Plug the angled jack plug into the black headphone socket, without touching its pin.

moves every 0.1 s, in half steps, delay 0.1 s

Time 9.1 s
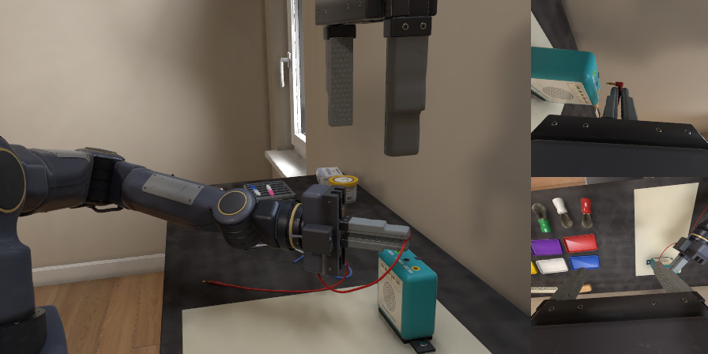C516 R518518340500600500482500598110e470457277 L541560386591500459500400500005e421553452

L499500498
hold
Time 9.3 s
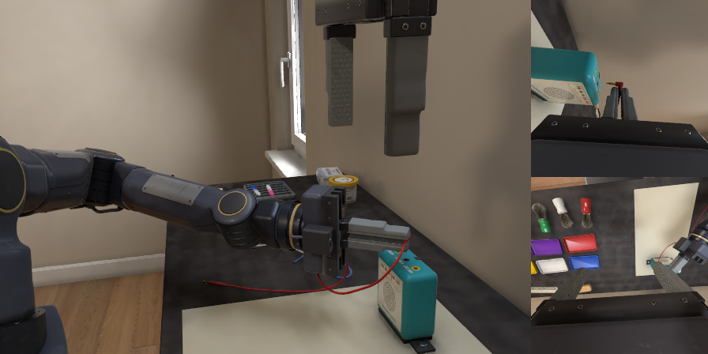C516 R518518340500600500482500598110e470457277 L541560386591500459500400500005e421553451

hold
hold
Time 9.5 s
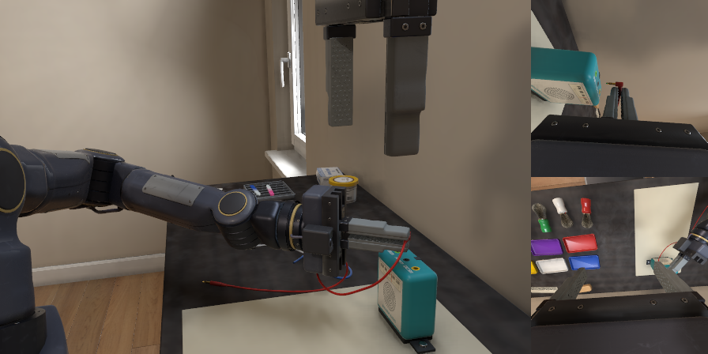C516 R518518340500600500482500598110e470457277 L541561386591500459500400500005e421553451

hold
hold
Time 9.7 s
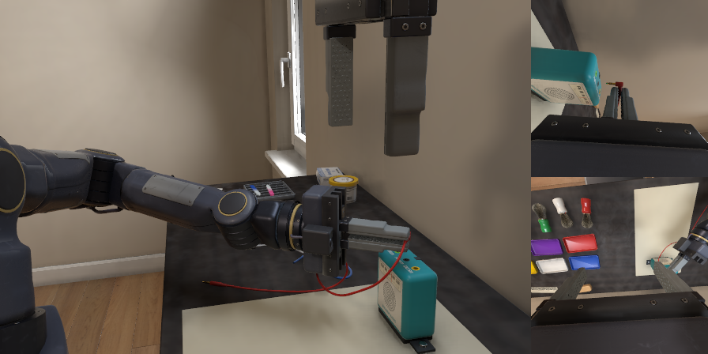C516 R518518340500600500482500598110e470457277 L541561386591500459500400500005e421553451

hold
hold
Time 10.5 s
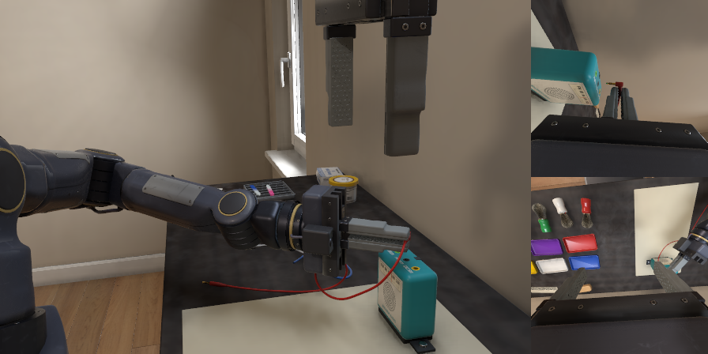C516 R518518340500600500482500598110e470457277 L541561386591500459500400500005e421553451

hold
hold
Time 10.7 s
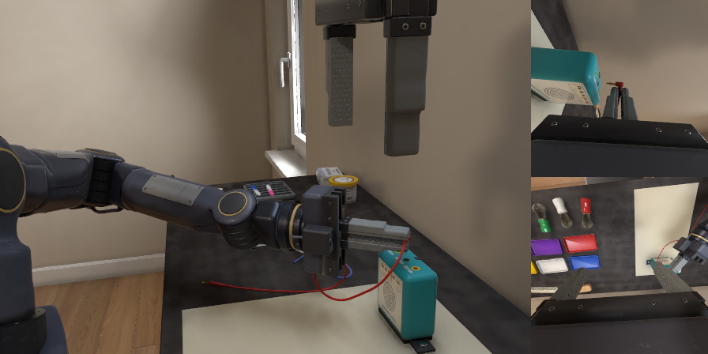C516 R518518340500600500482500598110e470457277 L541561386591500459500400500005e421553451

hold
hold
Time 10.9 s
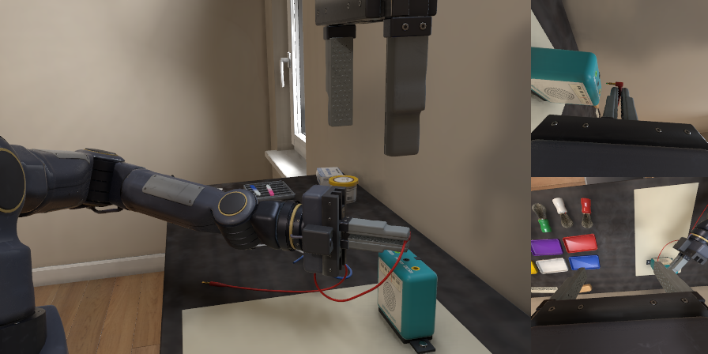C516 R518518340500600500482500598110e470457277 L541561386591500459500400500005e421553451

hold
hold
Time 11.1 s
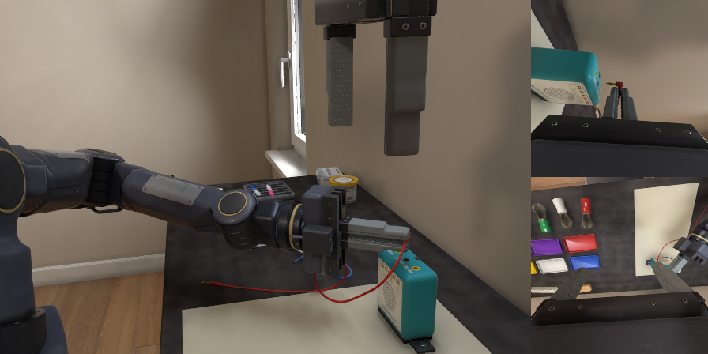C516 R518518340500600500482500598110e470457277 L541561386591500459500400500005e421553451

hold
hold
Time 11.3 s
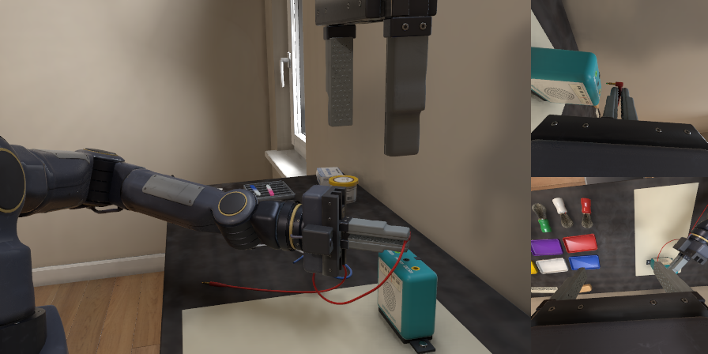C516 R518518340500600500482500598110e470457277 L541561386591500459500400500005e421553451

hold
hold
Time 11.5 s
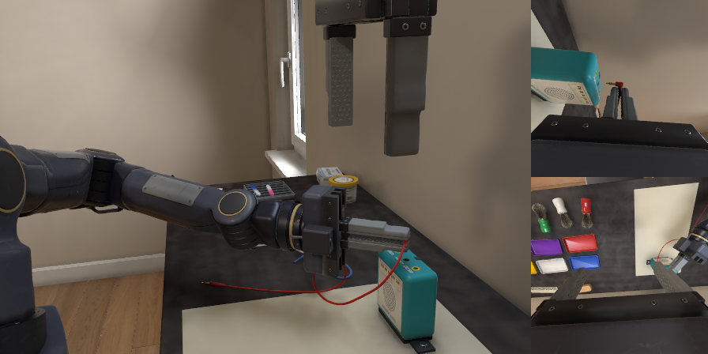C516 R518518340500600500482500598110e470457277 L541561386591500459500400500005e421553451

hold
hold
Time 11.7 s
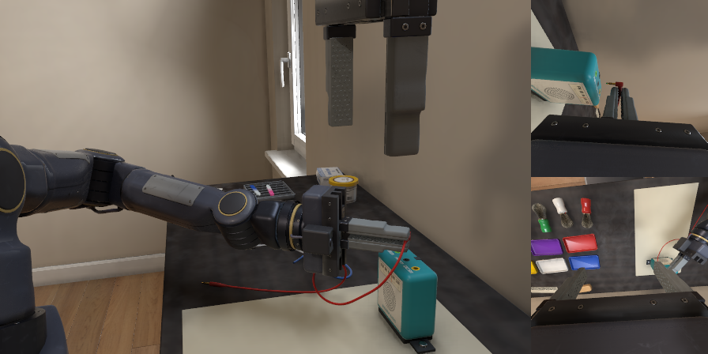C516 R518518340500600500482500598110e470457277 L541561386591500459500400500005e421553451

hold
hold
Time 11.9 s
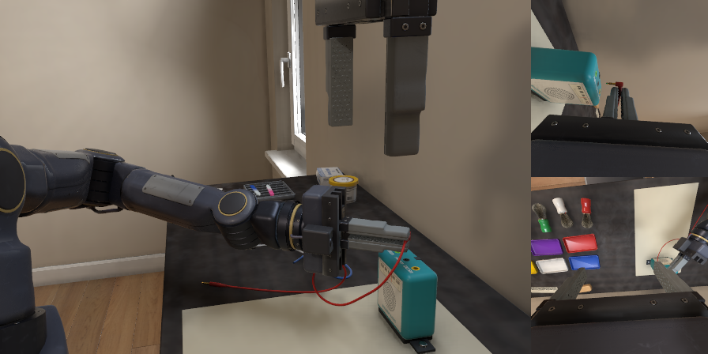C516 R518518340500600500482500598110e470457277 L541561386591500459500400500005e421553451

hold
hold
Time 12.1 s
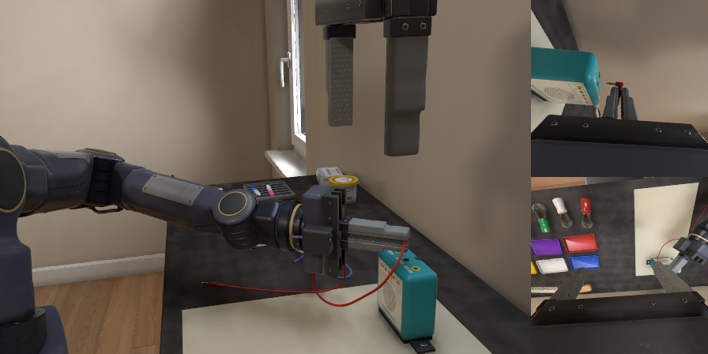C516 R518518340500600500482500598110e470457277 L541561386591500459500400500005e421553451

hold
hold
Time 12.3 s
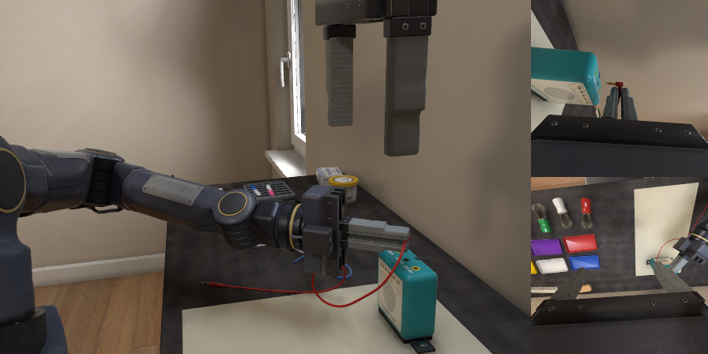C516 R518518340500600500482500598110e470457277 L541561386591500459500400500005e421553451

hold
hold
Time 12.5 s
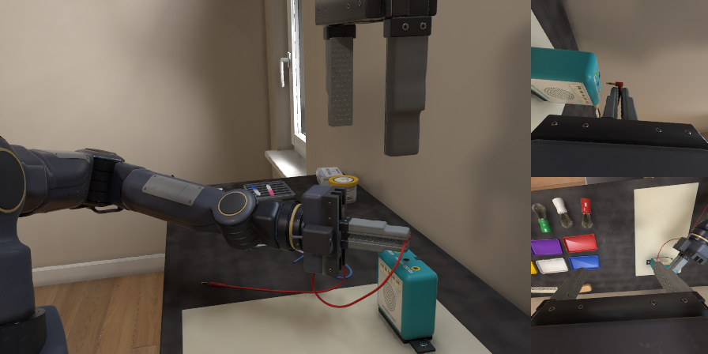C516 R518518340500600500482500598110e470457277 L541561386591500459500400500005e421553451

hold
hold
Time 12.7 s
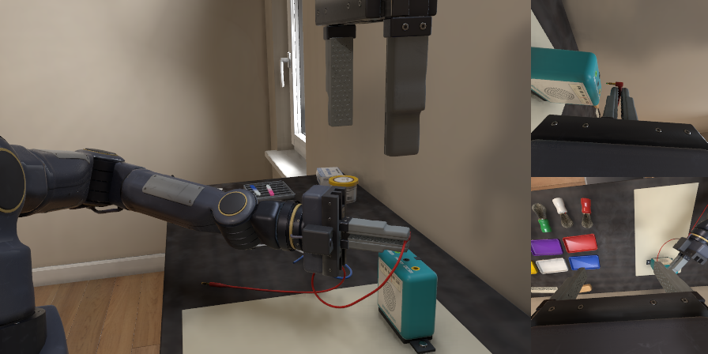C516 R518518340500600500482500598110e470457277 L541561386591500459500400500005e421553451

hold
hold
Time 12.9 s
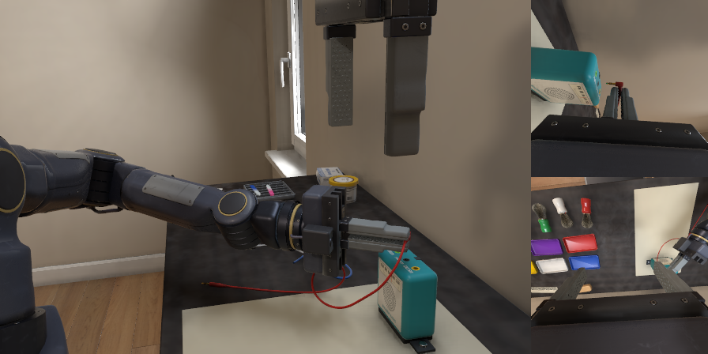C516 R518518340500600500482500598110e470457277 L541561386591500459500400500005e421553451

hold
hold
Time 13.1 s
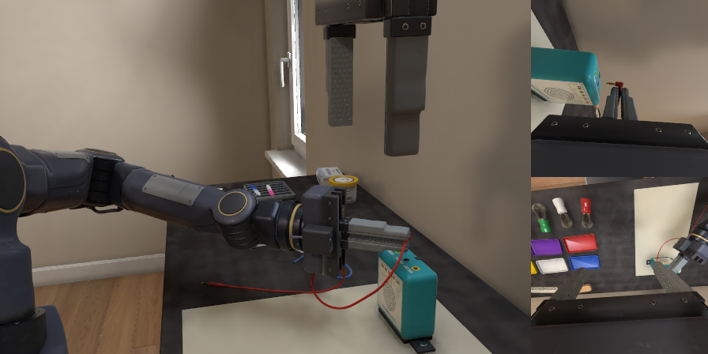C516 R518518340500600500482500598110e470457277 L541561386591500459500400500005e421553451

hold
hold
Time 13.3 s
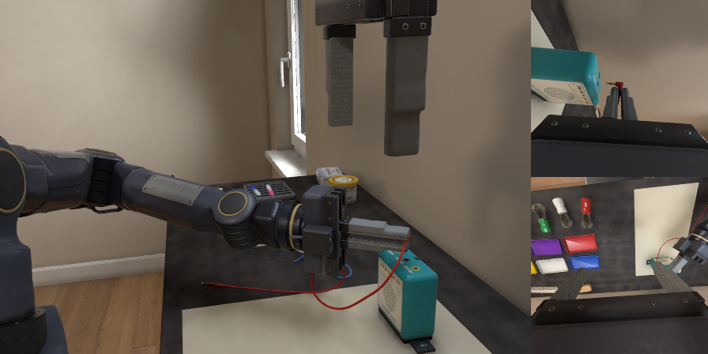C516 R518518340500600500482500598110e470457277 L541561386591500459500400500005e421553451

hold
hold
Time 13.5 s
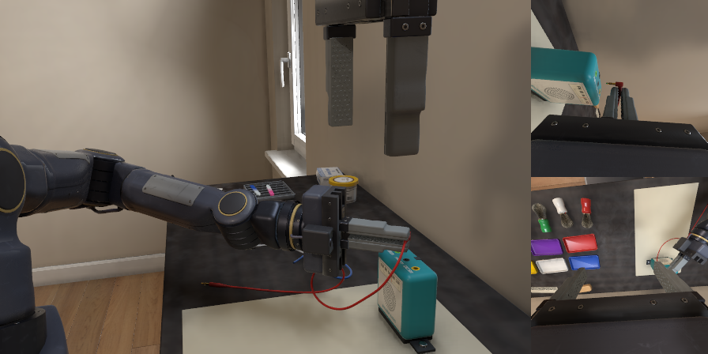C516 R518518340500600500482500598110e470457277 L541561386591500459500400500005e421553451

hold
hold
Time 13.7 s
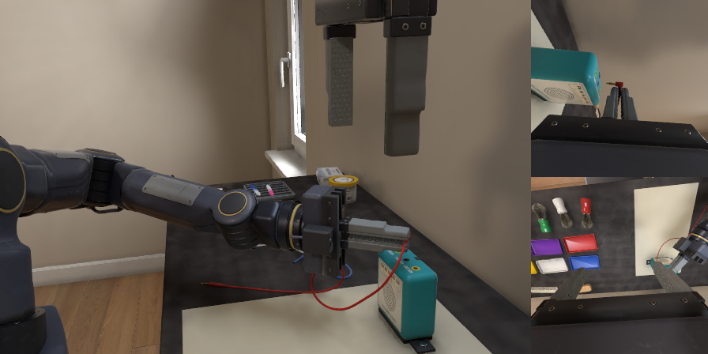C516 R518518340500600500482500598110e470457277 L541561386591500459500400500005e421553451

hold
hold
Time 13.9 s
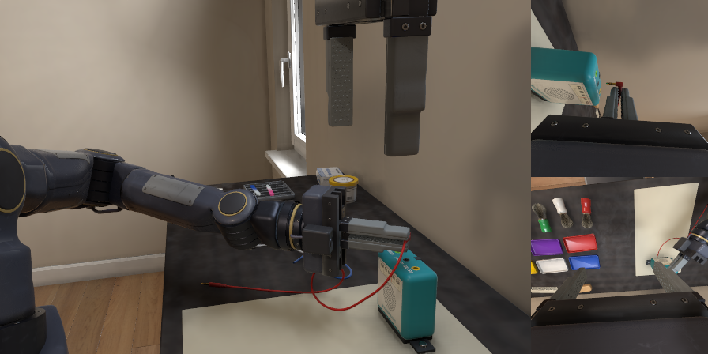C516 R518518340500600500482500598110e470457277 L541561386591500459500400500005e421553451

hold
hold
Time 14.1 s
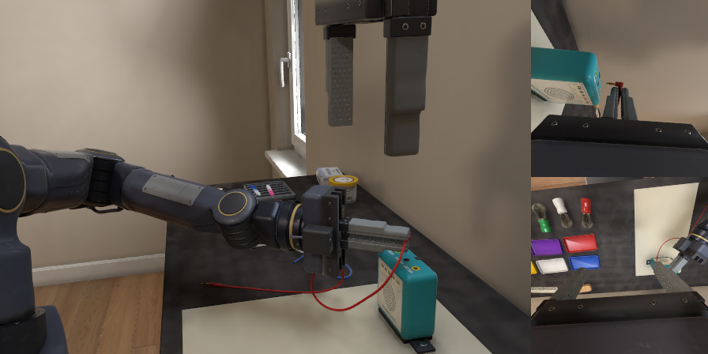C516 R518518340500600500482500598110e470457277 L541561386591500459500400500005e421553451

hold
hold
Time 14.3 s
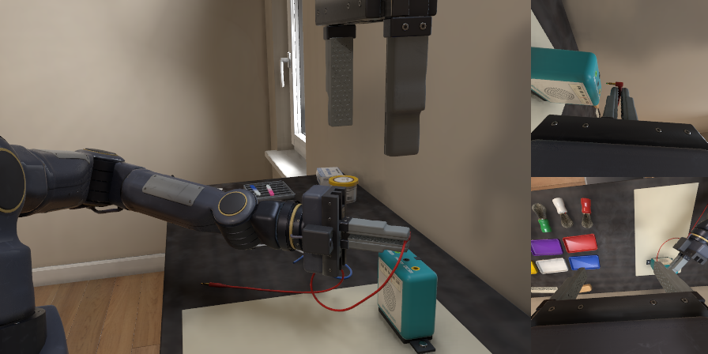C516 R518518340500600500482500598110e470457277 L541561386591500459500400500005e421553451

hold
hold
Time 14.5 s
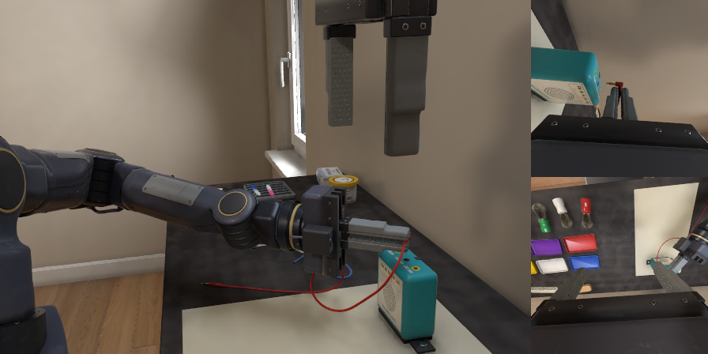C516 R518518340500600500482500598110e470457277 L541561386591500459500400500005e421553451

L496504495
L496508495
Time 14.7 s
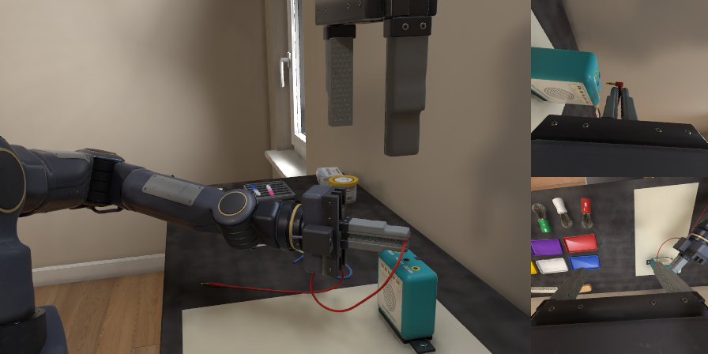C516 R518518340500600500482500598110e470457277 L541561386591500459500400500005e421553451

L496508495
L497506497
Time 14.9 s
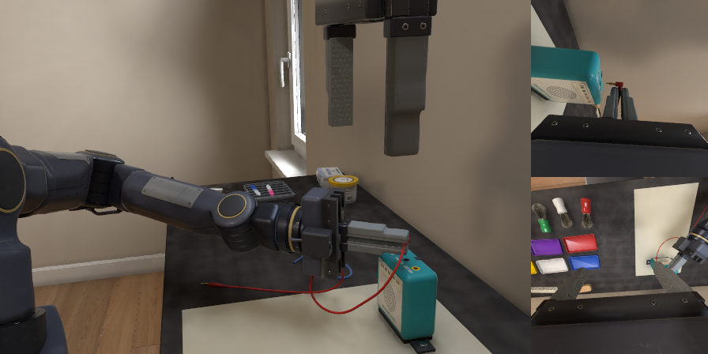C516 R518518340500600500482500598110e470457277 L541562386591500459500400500005e421554451

hold
L500500497
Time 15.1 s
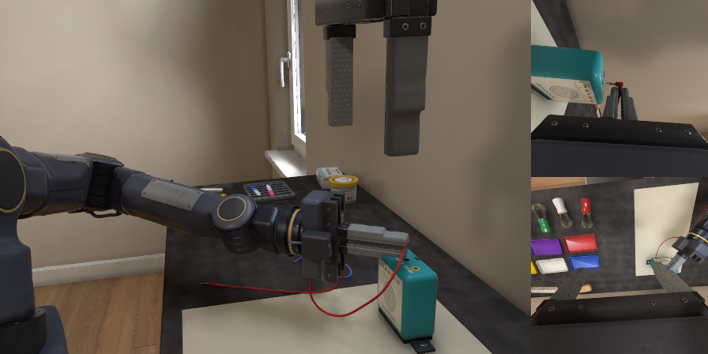C516 R518518340500600500482500598110e470457277 L541562386591500459500400500005e421555451

hold
hold
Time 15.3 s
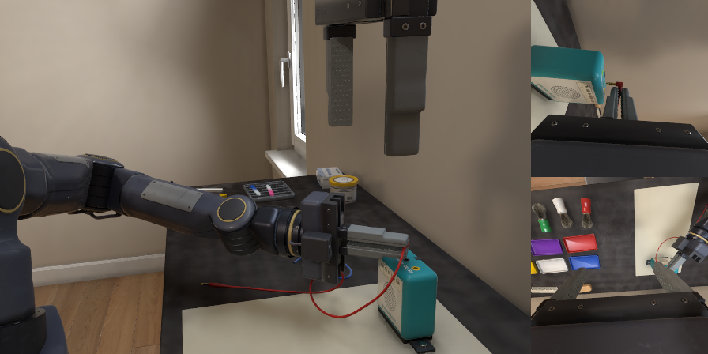C516 R518518340500600500482500598110e470457277 L541563386591500459500400500005e421556451

hold
hold
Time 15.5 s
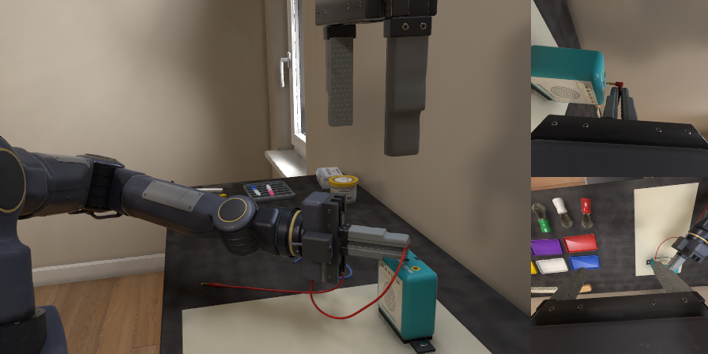C516 R518518340500600500482500598110e470457277 L541563386591500459500400500005e421556451

hold
hold
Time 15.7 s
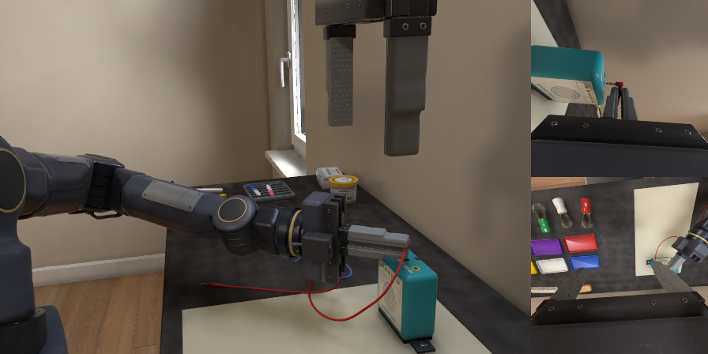C516 R518518340500600500482500598110e470457277 L541563386591500459500400500005e421556451

hold
hold
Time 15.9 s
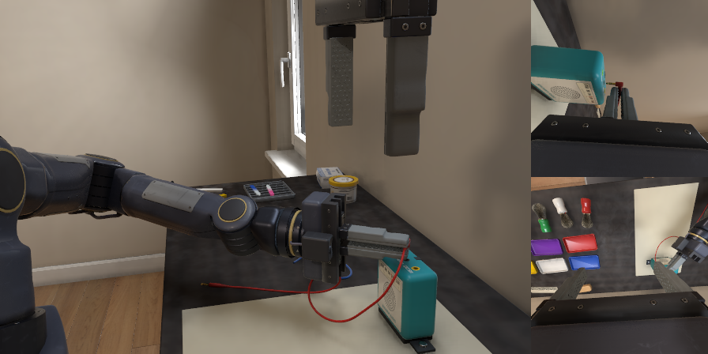C516 R518518340500600500482500598110e470457277 L541563386591500459500400500005e421556451

hold
hold
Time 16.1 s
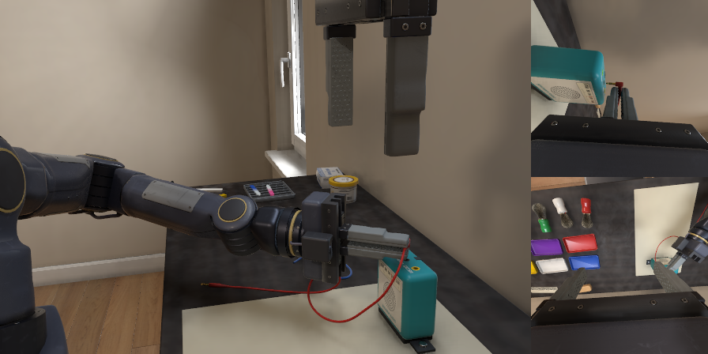C516 R518518340500600500482500598110e470457277 L541563386591500459500400500005e421556451

hold
hold
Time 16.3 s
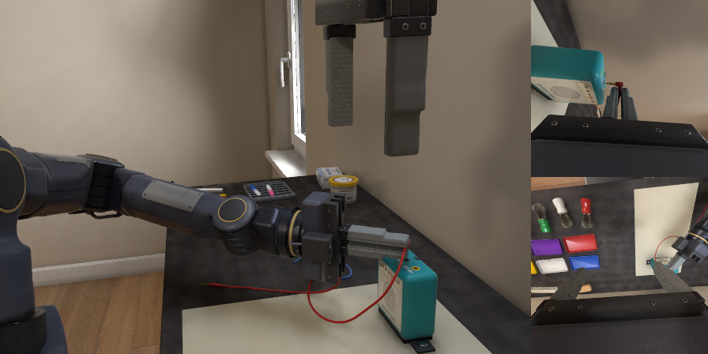C516 R518518340500600500482500598110e470457277 L541563386591500459500400500005e421556451

hold
hold
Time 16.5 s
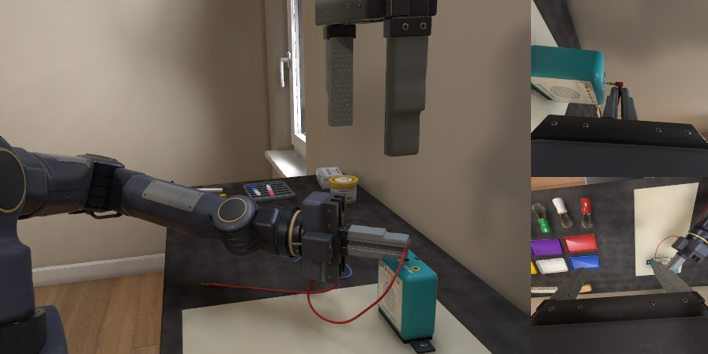C516 R518518340500600500482500598110e470457277 L541563386591500459500400500005e421556451

hold
hold
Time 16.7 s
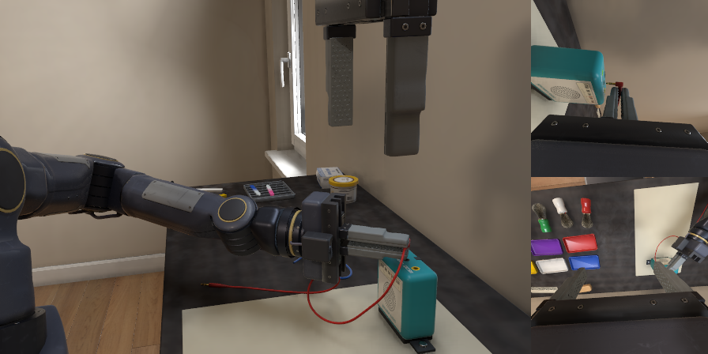C516 R518518340500600500482500598110e470457277 L541563386591500459500400500005e421556451

hold
hold
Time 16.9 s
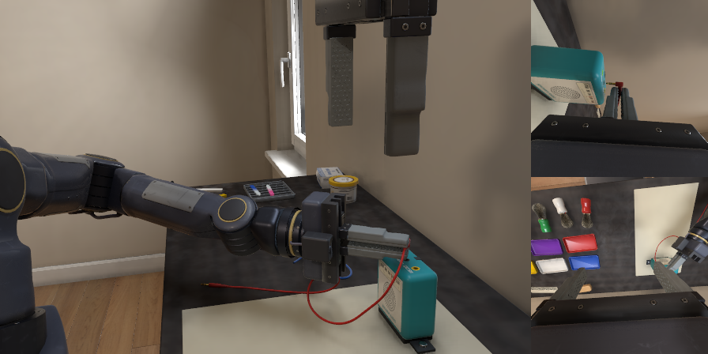C516 R518518340500600500482500598110e470457277 L541563386591500459500400500005e421556451

hold
hold
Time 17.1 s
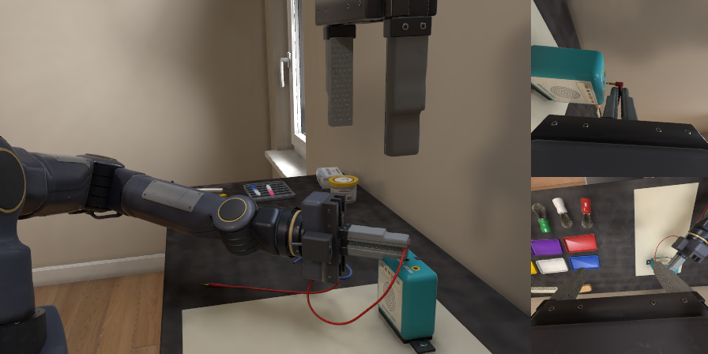C516 R518518340500600500482500598110e470457277 L541563386591500459500400500005e421556451

hold
hold
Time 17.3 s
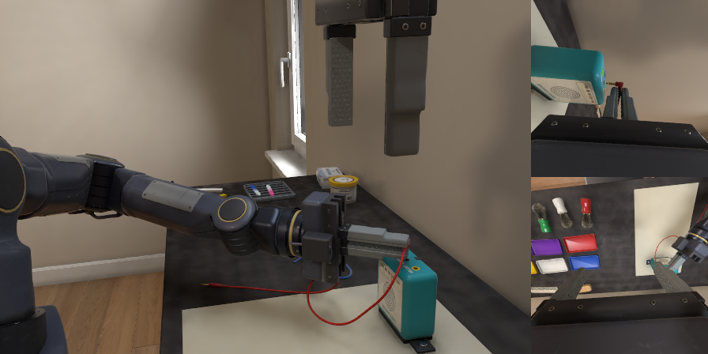C516 R518518340500600500482500598110e470457277 L541563386591500459500400500005e421556451

hold
hold
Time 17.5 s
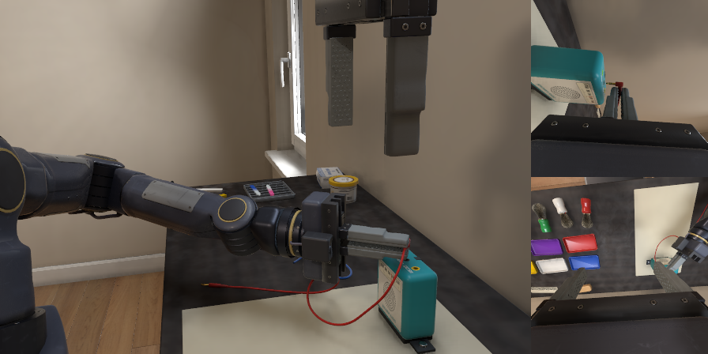C516 R518518340500600500482500598110e470457277 L541563386591500459500400500005e421556451

hold
hold
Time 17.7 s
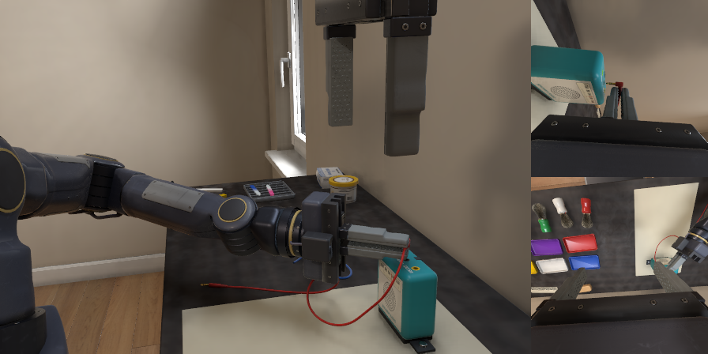C516 R518518340500600500482500598110e470457277 L541563386591500459500400500005e421556451

hold
L497500500
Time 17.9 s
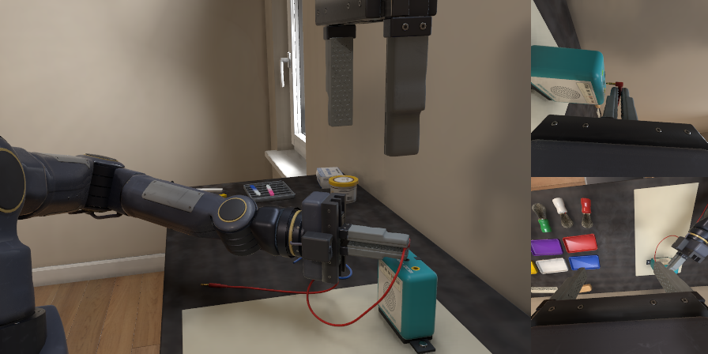C516 R518518340500600500482500598110e470457277 L541563386591500459500400500005e421556451

L497502500
L499504498
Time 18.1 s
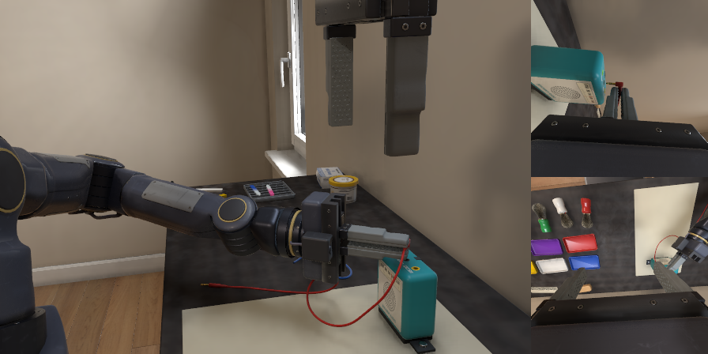C516 R518518340500600500482500598110e470457277 L541563386591500459500400500005e420556451

L499506498
L499508498
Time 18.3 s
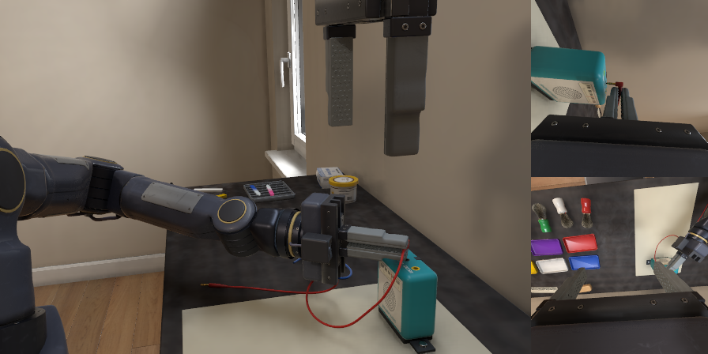C516 R518518340500600500482500598110e470457277 L541564386591500459500400500005e420558450

L499508498
L497508500
